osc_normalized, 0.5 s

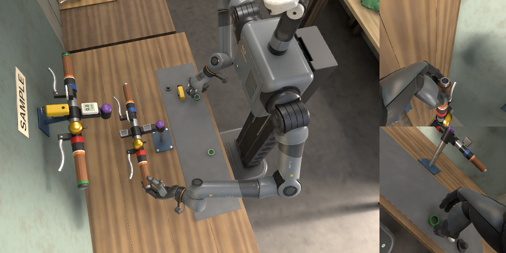R 245 -191 908, 0 0 -100, 99 16 0, 44, tips 17 16 123, 26 76 125, 6 77 125, -13 41 66. L 581 231 1019, 58 -76 30, -50 -4 86, 23, tips 18 -28 123, 25 -67 124, 6 -67 124, -14 -43 56. Base. Camera 520 541 2210, -13 -39 -91, -97 25 3

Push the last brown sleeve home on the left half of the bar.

[0.008, 0.012, -0.001, 0.000, 0.000, 0.000, 0.08, 0.000, 0.000, 0.000, 0.000, 0.000, 0.000, 0.000, 0.000, 0.000, 0.000, 0.000, 0.000, -0.009, 0.053, -0.003, -0.007, -0.003, 0.011, 0.83, -0.003, -0.003, -0.001, 0.000, 0.002, -0.001, 0.000, -0.002, 0.000, 0.000, 0.000, 0.000, 0.001, 0.000, 0.001]
